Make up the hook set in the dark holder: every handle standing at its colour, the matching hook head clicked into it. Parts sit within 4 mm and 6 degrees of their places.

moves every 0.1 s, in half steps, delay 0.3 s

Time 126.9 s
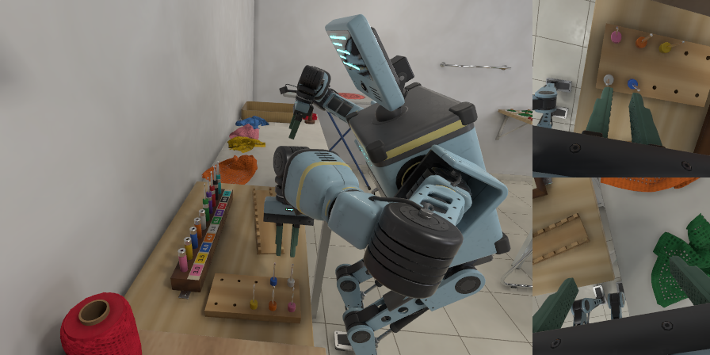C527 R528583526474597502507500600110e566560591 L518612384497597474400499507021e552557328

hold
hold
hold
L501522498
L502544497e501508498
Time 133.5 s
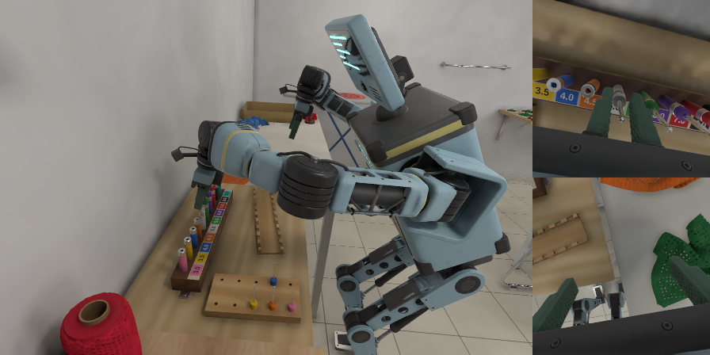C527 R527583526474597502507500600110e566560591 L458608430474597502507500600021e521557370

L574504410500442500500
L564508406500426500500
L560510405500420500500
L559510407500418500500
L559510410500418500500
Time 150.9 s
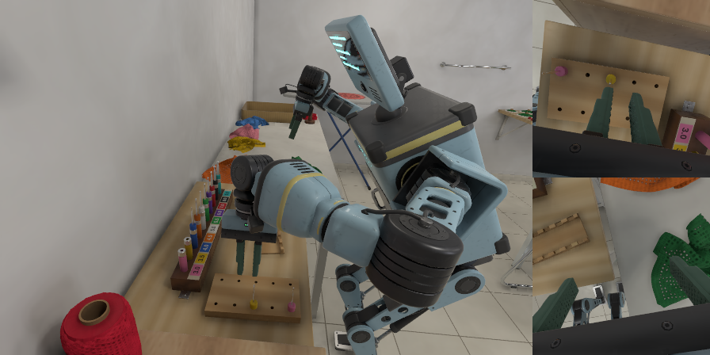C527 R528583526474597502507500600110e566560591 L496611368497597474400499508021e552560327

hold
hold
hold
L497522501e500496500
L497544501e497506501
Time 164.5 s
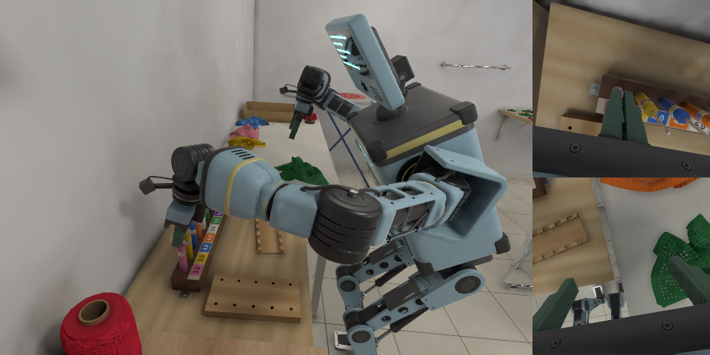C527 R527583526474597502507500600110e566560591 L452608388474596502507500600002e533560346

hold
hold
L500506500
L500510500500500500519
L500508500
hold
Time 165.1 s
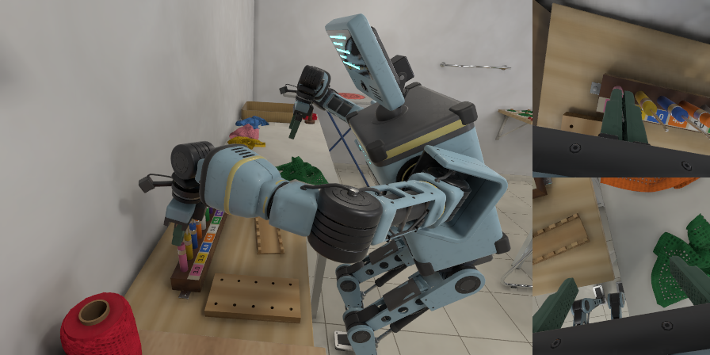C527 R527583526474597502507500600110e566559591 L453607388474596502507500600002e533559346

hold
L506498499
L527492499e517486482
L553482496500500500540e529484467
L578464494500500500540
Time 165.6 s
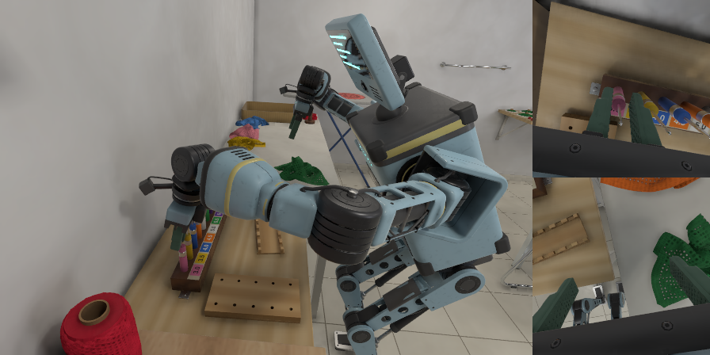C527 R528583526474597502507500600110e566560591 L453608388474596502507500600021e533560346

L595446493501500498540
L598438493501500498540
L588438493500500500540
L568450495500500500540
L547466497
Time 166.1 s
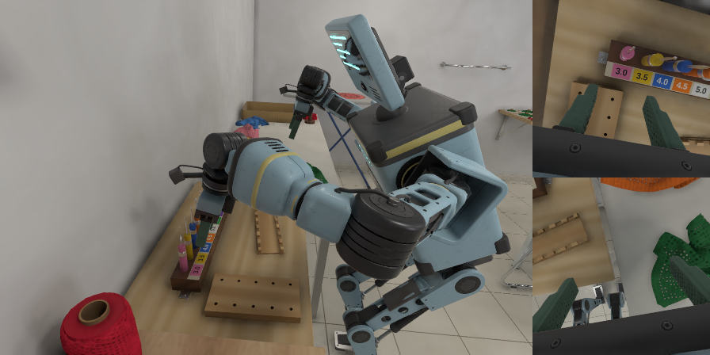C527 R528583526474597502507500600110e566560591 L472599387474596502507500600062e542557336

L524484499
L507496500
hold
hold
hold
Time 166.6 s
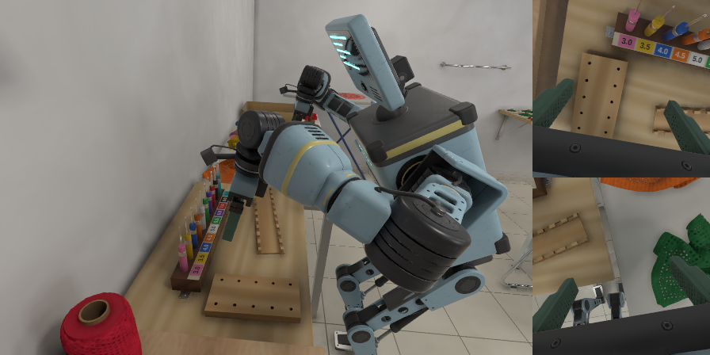C527 R528583526474597502507500600110e566560591 L485589386473596502507500600109e551554329

hold
hold
hold
hold
hold
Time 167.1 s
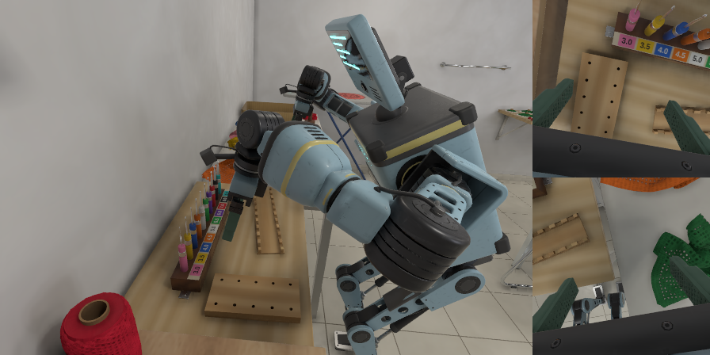C527 R528583526474597502507500600110e566560591 L485589386473596502507500600109e551554329

hold
hold
hold
hold
hold
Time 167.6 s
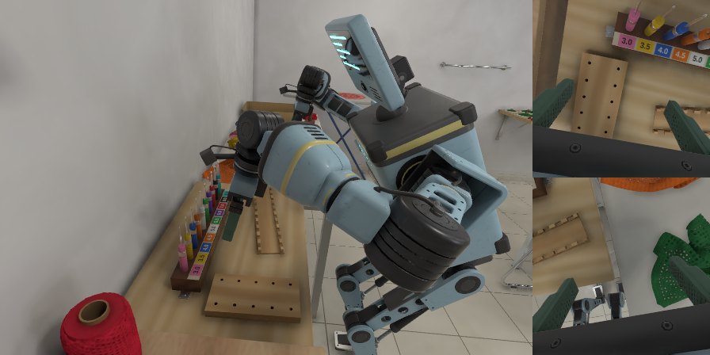C527 R528583526474597502507500600110e566560591 L485589386473596502507500600109e551554329

done
